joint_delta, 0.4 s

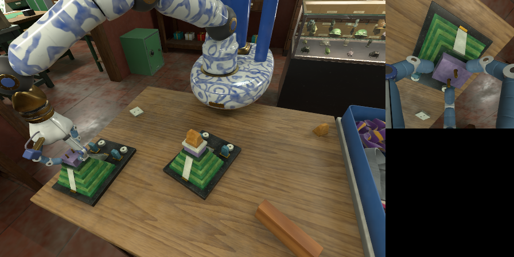R joints 20 59 -14 57 13 64 57, 609 -283 920, 1 -2 -100, -1 -100 2, 54, tips 0 -34 136, 31 18 136, -30 17 136. Torso joints 571. Base. Camera 777 189 1318, -65 -31 -69, -37 93 -7

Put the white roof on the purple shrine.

R509357476702500449493505t500497504i502501503m498502503 B500500500
